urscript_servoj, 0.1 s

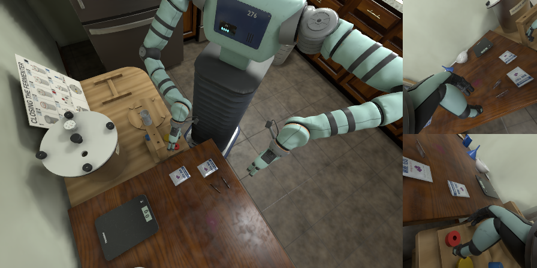R joints 33 26 -67 90 25 -76 93, 424 -63 34, -1 -1 -100, 100 10 -1, 58, tips 13 4 105, 18 74 105, 4 74 105. L joints 63 86 -89 125 49 -44 79, 411 289 222, 0 0 -100, -97 26 0, 32, tips 13 -17 104, 17 -61 105, 3 -62 105. Torso joints 356. Base. Camera 696 170 868, -41 -16 -90, -50 87 7
servoj([0.5828, 0.4497, -1.1610, 1.5732, 0.4445, -1.3315, 1.6193]) # right
rq_move(73) # right
set_thumb([0.013, 0.004, 0.105]) # right
set_index([0.018, 0.074, 0.105]) # right
set_middle([0.004, 0.074, 0.105]) # right
servoj([1.1023, 1.5086, -1.5495, 2.1866, 0.8485, -0.7708, 1.3747]) # left
rq_move(152) # left
set_thumb([0.013, -0.017, 0.104]) # left
set_index([0.017, -0.061, 0.105]) # left
set_middle([0.003, -0.062, 0.105]) # left
set_torso([0.356])
set_base([0.000, 0.000, 0.0000])

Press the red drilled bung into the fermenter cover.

servoj([0.5823, 0.4482, -1.1611, 1.5727, 0.4436, -1.3322, 1.6199]) # right
rq_move(72) # right
set_middle([0.004, 0.075, 0.105]) # right
rq_move(151) # left
set_thumb([0.013, -0.016, 0.104]) # left
set_base([0.000, 0.000, -0.0005])
